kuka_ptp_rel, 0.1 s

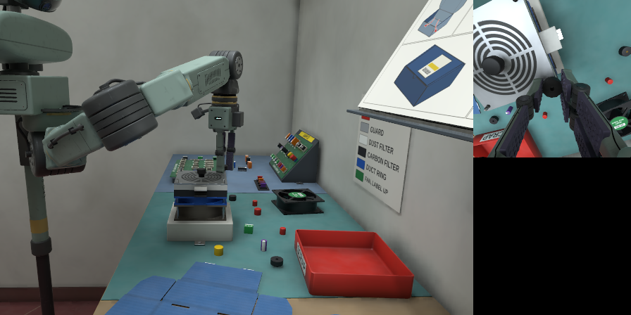R joints 56 107 -67 114 -64 103 -94, 620 33 154, 0 0 -100, 37 93 0, 23. Torso joints 567. Base. Camera 592 -880 366, 7 98 -21, 100 -6 3

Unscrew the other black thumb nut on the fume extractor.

PTP_REL {A1 -0.07, A2 -0.35, A3 0.19, A4 0.07, A5 -0.19, A6 0.31, A7 -11.65}
GRIP(16.4)
